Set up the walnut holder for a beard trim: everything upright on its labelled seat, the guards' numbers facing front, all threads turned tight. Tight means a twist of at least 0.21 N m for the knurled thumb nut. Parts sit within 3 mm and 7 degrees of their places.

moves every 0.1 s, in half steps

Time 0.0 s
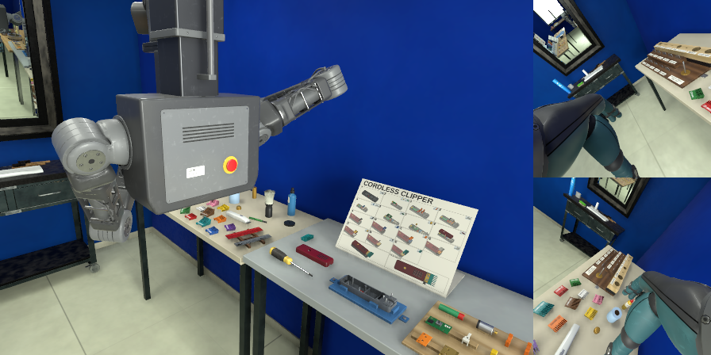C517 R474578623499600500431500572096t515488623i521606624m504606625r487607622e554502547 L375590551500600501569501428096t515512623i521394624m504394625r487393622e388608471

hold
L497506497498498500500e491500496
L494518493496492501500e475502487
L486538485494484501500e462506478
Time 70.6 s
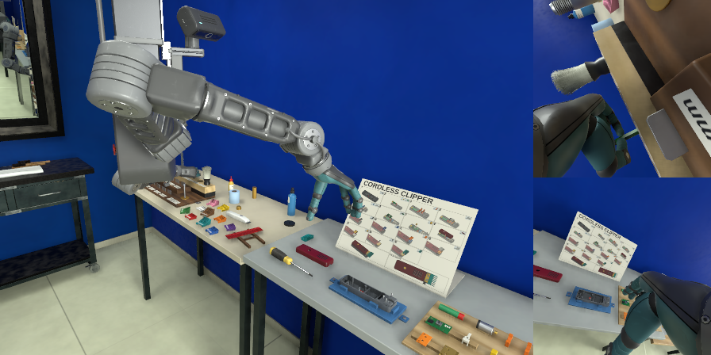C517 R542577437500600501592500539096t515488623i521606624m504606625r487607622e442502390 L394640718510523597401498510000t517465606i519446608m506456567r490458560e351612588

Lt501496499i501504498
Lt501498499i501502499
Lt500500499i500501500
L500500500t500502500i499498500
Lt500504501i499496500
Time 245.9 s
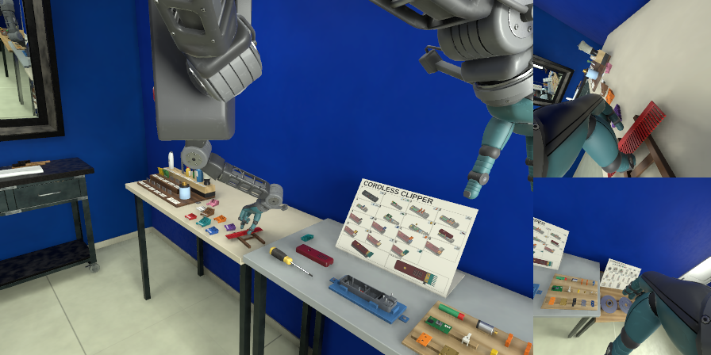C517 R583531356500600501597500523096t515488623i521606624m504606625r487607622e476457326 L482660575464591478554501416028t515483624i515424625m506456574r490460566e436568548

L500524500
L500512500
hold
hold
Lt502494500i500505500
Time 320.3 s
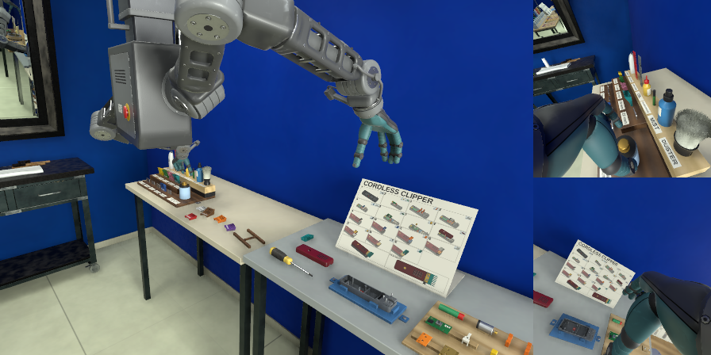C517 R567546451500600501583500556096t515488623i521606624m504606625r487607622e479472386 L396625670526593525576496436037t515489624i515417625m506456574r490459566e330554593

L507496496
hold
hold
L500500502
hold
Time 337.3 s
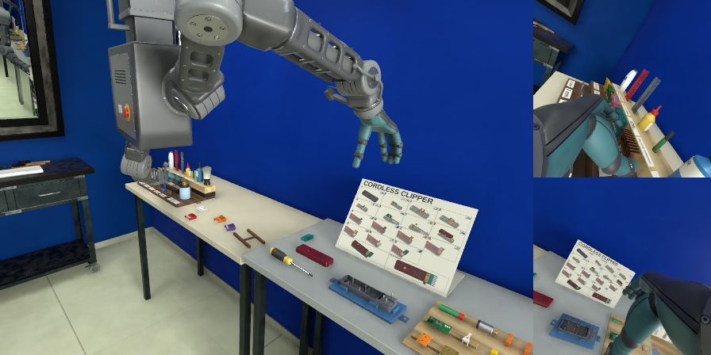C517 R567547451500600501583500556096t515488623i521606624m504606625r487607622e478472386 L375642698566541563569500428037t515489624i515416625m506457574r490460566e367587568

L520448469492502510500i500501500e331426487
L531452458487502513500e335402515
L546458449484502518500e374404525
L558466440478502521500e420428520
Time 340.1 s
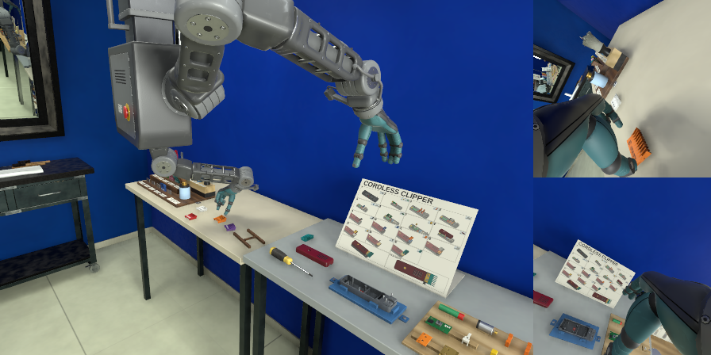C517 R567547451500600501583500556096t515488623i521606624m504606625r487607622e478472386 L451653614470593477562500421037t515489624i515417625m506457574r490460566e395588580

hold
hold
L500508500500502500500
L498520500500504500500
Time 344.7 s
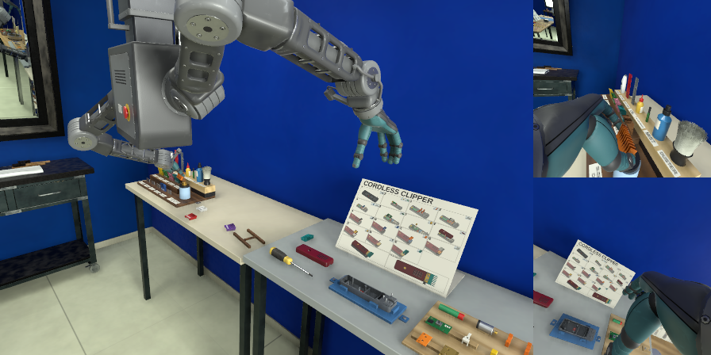C517 R567547451500600501583500556096t515488623i521606624m504606625r487607622e478472386 L385623667546571553566513426027t515482624i515424625m506456563r490457556e323558562

L428512555529500473500e576580401
L430532553527500475500e604594427
L438550545524500478500
L452558540518498481500
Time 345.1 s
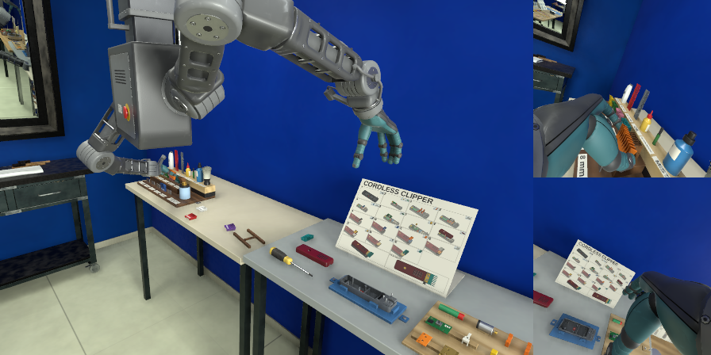C517 R567547451500600501583500556096t515488623i521606624m504606625r487607622e478472386 L371629678557552564567515428027t515482624i515424625m506456563r490457556e342575547

L462564531515498484500e681592510
L469570526513498485500e664568545
L471570525513500487500e621540573
L478558521510500490500
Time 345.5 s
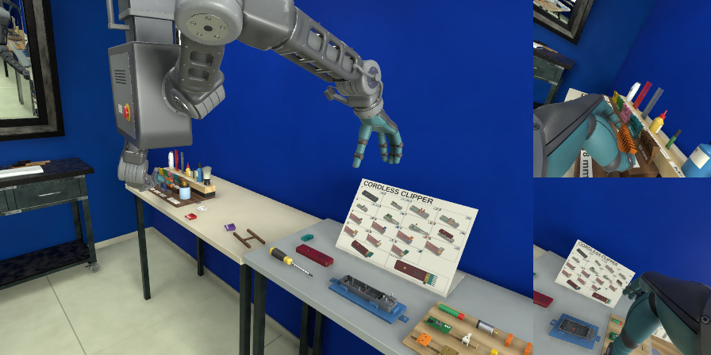C517 R567547451500600501583500556096t515488623i521606624m504606625r487607622e478472386 L364643683562540568569514429027t515482624i515424625m506456563r490457556e372589555

L489536513
L495520503502498500500
hold
hold
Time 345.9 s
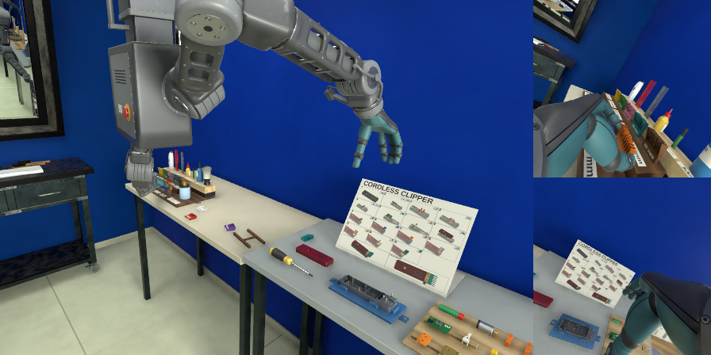C517 R567547451500600501583500556096t515488623i521606624m504606625r487607622e478472386 L363647684562538569570515430027t515482624i515424625m506456563r490457556e377590561

hold
hold
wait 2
L502506500
L502510498
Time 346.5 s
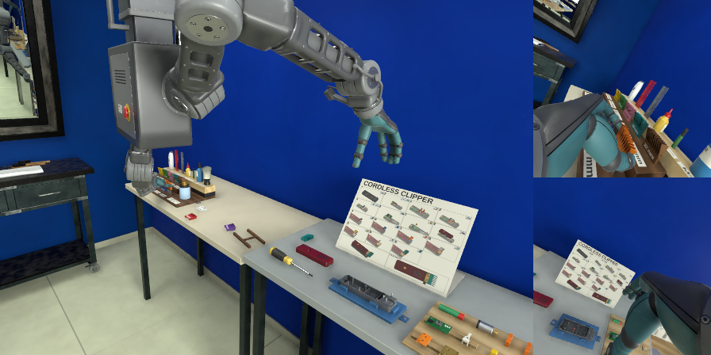C517 R567547451500600501583500556096t515488623i521606624m504606625r487607622e478472386 L364647684562538569570515430027t515482624i515424625m506456563r490457556e377590561

L502512500
L500510500
L500508502
L503506503
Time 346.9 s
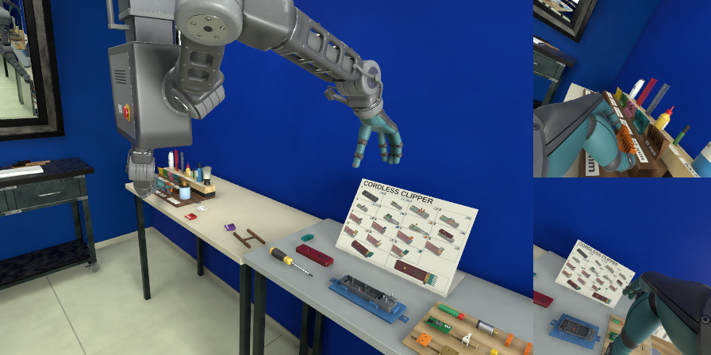C517 R567547451500600501583500556096t515488623i521606624m504606625r487607622e478472386 L364649684562538569570515430027t515482624i515424625m506456563r490457556e378590563

L503502505
L500502508
L495504507498500498500
L495506505495500497500
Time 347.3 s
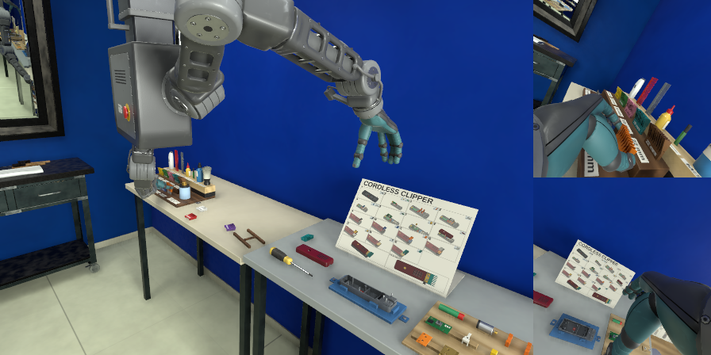C517 R567547451500600501583500556096t515488623i521606624m504606625r487607622e478472386 L364650686562538569570514430027t515482624i515424625m506456563r490457556e377590565

L495508503492502494500
L494510501491502490500
L494510501490502490500
L496510501490502490500
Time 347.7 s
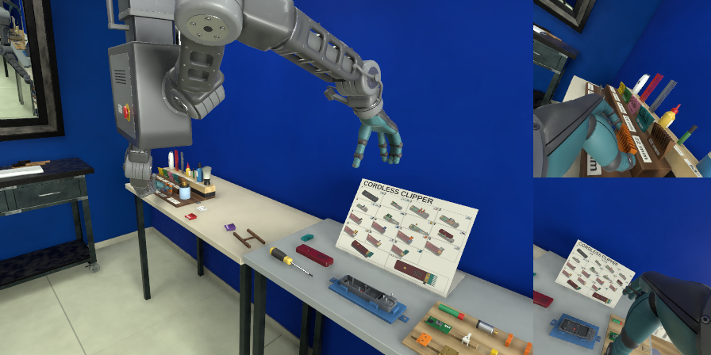C517 R567547451500600501583500556096t515488623i521606624m504606625r487607622e478472386 L363652686565538566569505428027t515482624i515424625m506456563r490457556e373589566

L496510501492502494500
L498512498
L500512500
L500512500
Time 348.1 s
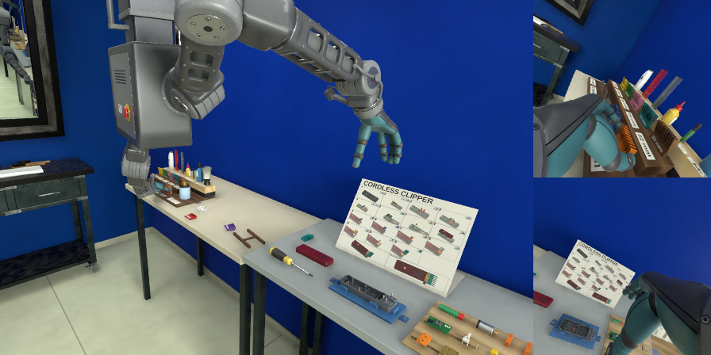C517 R567547451500600501583500556096t515488623i521606624m504606625r487607622e478472386 L363654686567538564569501427027t515482624i515424625m506456563r490457556e371588567

L500510500
L500508500
hold
L500500498
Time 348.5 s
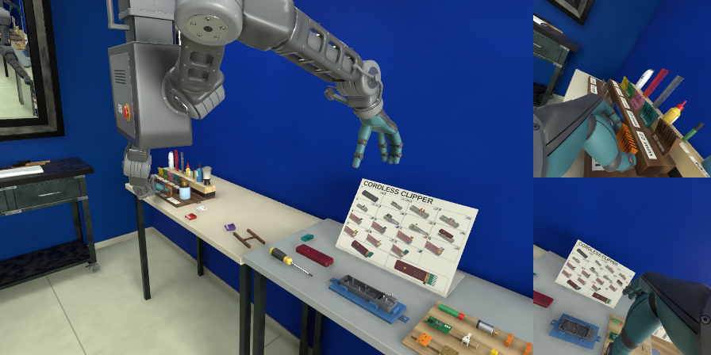C517 R567547451500600501583500556096t515488623i521606624m504606625r487607622e478472386 L362655686567538564569501427027t516482624i515424625m506456563r490457556e371588569

hold
hold
hold
hold
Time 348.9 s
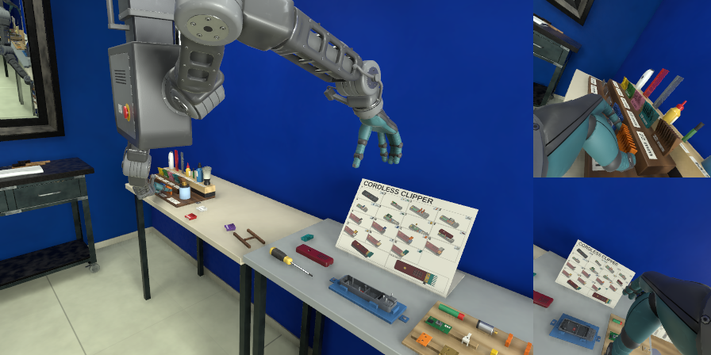C517 R567547451500600501583500556096t515488623i521606624m504606625r487607622e478472386 L362655686567538564569501428027t515482624i515424625m506456563r490457556e371588568

hold
Lt500491499i501508499
L502500500t500498500i500502500
Lt500502500i500499500
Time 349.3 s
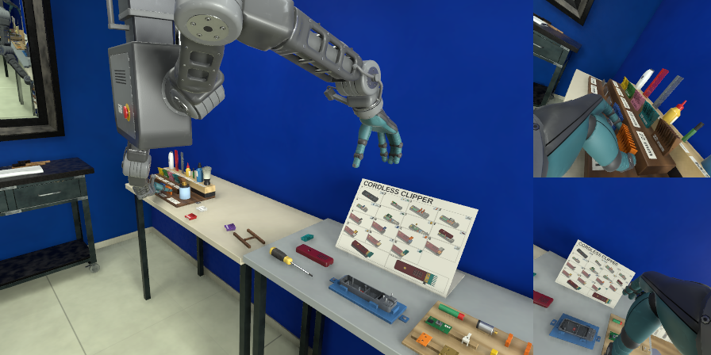C517 R567547451500600501583500556096t515488623i521606624m504606625r487607622e478472386 L363655686567538564569501428028t515483625i515423626m506456563r490457556e371588568

Lt500504500i500497500
Lt500507500i500494500m500500501r500500501
Li500494500m500501506r500501505
Lt500503500i500497500m500502507r500501505
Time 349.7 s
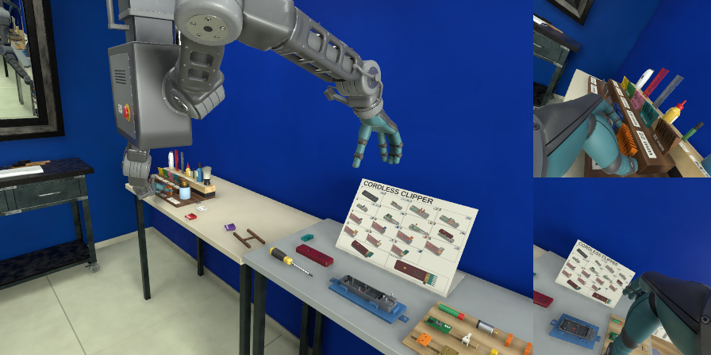C517 R567547451500600501583500556096t515488623i521606624m504606625r487607622e478472386 L363655686567539564569501428038t515489625i515417626m506457567r490458559e371588568

Lm500501507r500501505
Lm500500505r500501505
Lm500499504r500501504
L498498498
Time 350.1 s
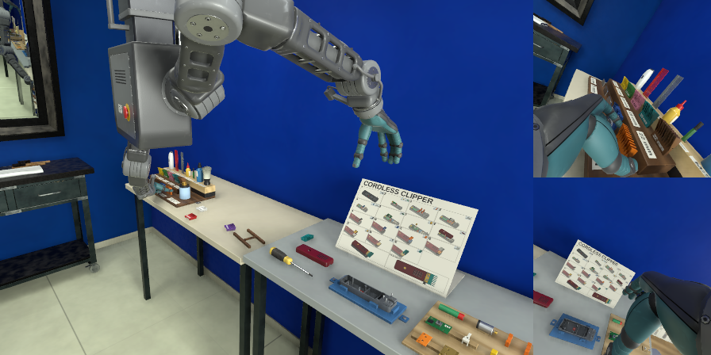C517 R567547451500600501583500556096t515488623i521606624m504606625r487607622e478472386 L363655686567538564569501428038t515490625i515417626m506457573r490460565e371588568

L495494495
L489490488r500500501
L483482481498500500500
L484474475497500503500
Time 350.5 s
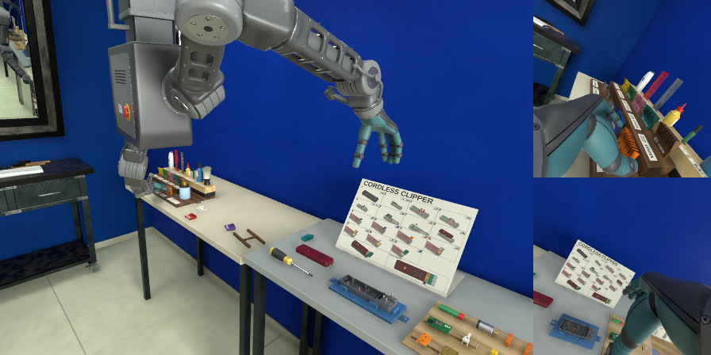C517 R567547451500600501583500556096t515488623i521606624m504606625r487607622e478472386 L360652683566539564569501428038t515490625i515417626m506456574r490460566e369588564

L490470467492500508500
L504468464485500516500
L518468461480500521500
L528472459479500523500e344414474
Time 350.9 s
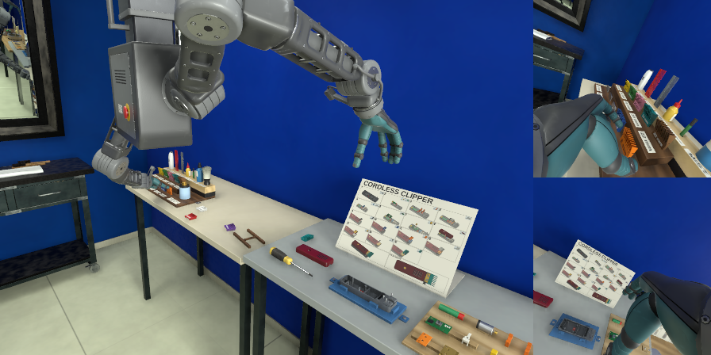C517 R567547451500600501583500556096t515488623i521606624m504606625r487607622e478472386 L362646676561554559569501428038t515490625i515417626m506456574r490460566e353582551

L533480454477502526500e349398512
L534488449473502527500e380404533
L534490449473500527500e418422537
L534490451473500527500e448442532
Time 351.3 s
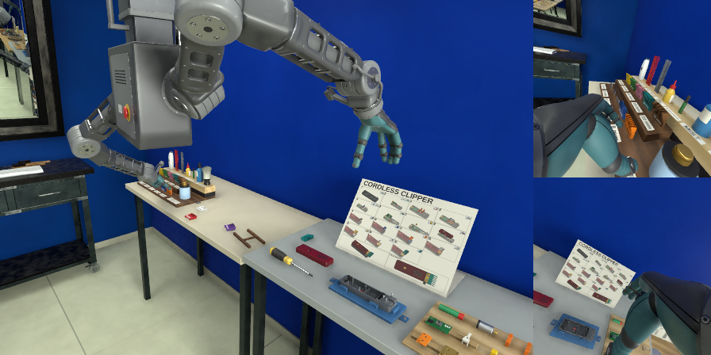C517 R567547451500600501583500556096t515488623i521606624m504606625r487607622e478472386 L368644665548573548569501428038t515490625i515417626m506456574r490460566e328563555

L535490455473502527500e467460528
L533490458473502527500e477470532
L532492460475502524500e481476535
L529494465478502521500e490482535
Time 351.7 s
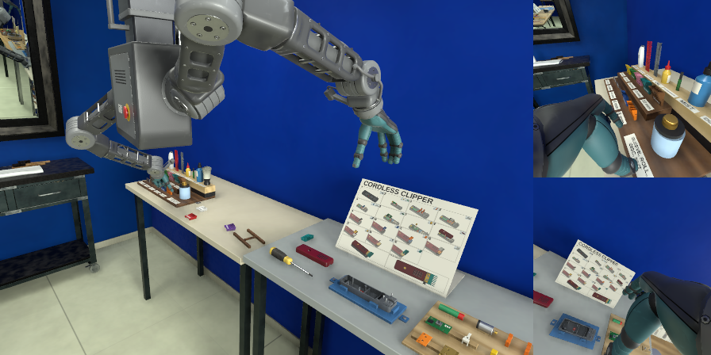C517 R567547451500600501583500556096t515488623i521606624m504606625r487607622e479472386 L374642655534588532568501427038t515490625i515417626m506456574r490460566e322556561

L521496475483500516500e496492528
L513496485490500510500
L506498492495500505500
hold
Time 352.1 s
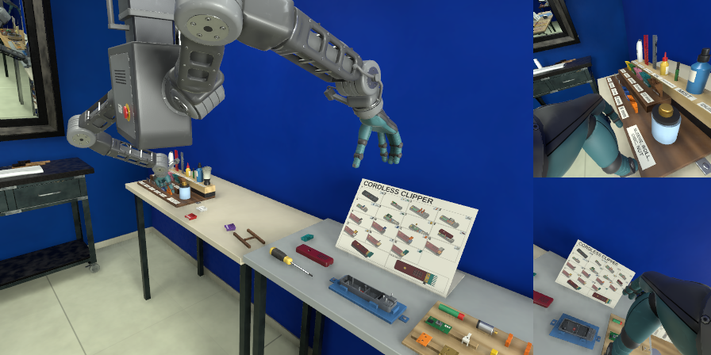C517 R567547451500600501583500556096t515488623i521606624m504606625r487607622e478472386 L376642652528592527568501427038t515490625i515417626m506456574r490460566e322555565

hold
hold
B500498498
B502491488
B504478472
